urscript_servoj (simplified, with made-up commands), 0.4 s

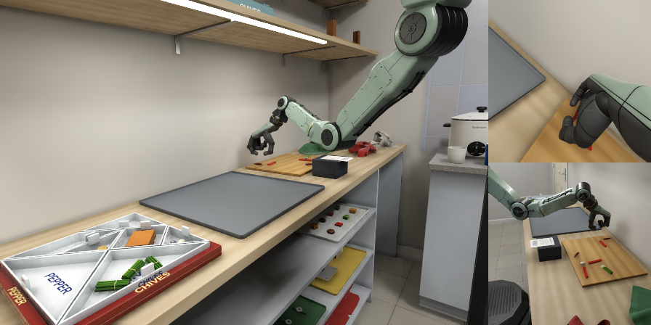R joints 26 41 73 22 -85 -32, 757 -220 71, -1 3 -100, 98 19 0, 14, tips 22 33 129, 23 79 130, 8 52 90, -13 49 79. Torso joints 578. Base. Camera -56 850 333, 64 -74 -21, -76 -64 -4
servoj([0.4473, 0.7223, 1.2768, 0.3900, -1.4799, -0.5609])
rq_move(225)
set_thumb([0.022, 0.033, 0.129])
set_index([0.023, 0.079, 0.130])
set_middle([0.008, 0.052, 0.090])
set_ring([-0.013, 0.049, 0.079])
set_torso([0.578])
set_base([0.000, 0.000, 0.0000])

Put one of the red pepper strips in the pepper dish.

servoj([0.5373, 0.7647, 1.0988, 0.3681, -1.3317, -0.6073])
rq_move(224)
set_middle([0.008, 0.052, 0.089])
set_base([0.000, 0.000, 0.0002])
